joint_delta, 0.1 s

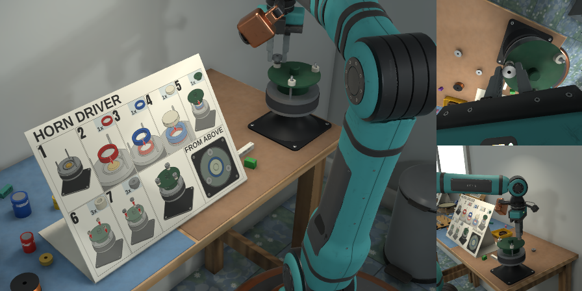R joints 26 -18 114 0 84 -159, 425 -178 182, -1 0 -100, -74 -68 0, 24. Base. Camera -501 712 818, 65 -50 -58, -61 -79 0

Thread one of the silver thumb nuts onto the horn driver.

R500499503499494615489 B500500500
